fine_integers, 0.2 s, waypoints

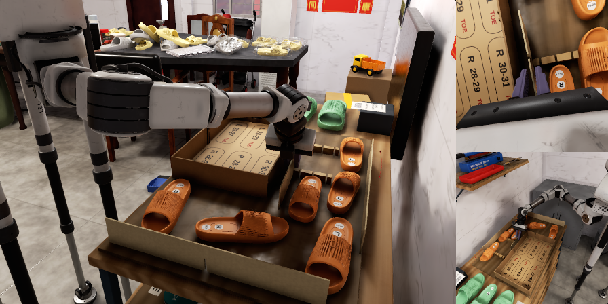R 688 305 67, -8 48 -87, 98 18 1, 16. Base. Camera 960 -475 513, -46 76 -46, 86 51 0
68775,30484,6673,-17318,-20887,-4642,1560,0,0,0

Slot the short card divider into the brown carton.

68813,30450,6540,-17324,-20887,-4648,0,3,-2,0
